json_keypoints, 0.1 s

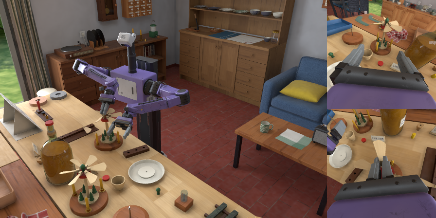R 481 114 993, 72 24 -66, 30 -95 -1, 11. L 608 358 981, 93 25 -27, 26 -97 0, 94. Base. Camera 1530 1361 1852, -72 -52 -47, -58 81 -1
{"right": {"points": [395.2, 85.8, 1071.8, 476.5, 128.9, 993.1, 485.8, 99.2, 992.8]}, "left": {"points": [496.4, 328.7, 1014.4, 622.6, 303.4, 981.6, 593.1, 413.6, 981.4]}, "base": [0.0, 0.0, 0.000]}

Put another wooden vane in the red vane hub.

{"right": {"points": [395.3, 86.0, 1064.6, 477.2, 127.1, 986.0, 485.4, 101.3, 985.6]}, "left": {"points": [496.3, 328.6, 1014.4, 622.5, 303.3, 981.6, 593.1, 413.4, 981.4]}, "base": [-0.2, 0.0, 0.000]}
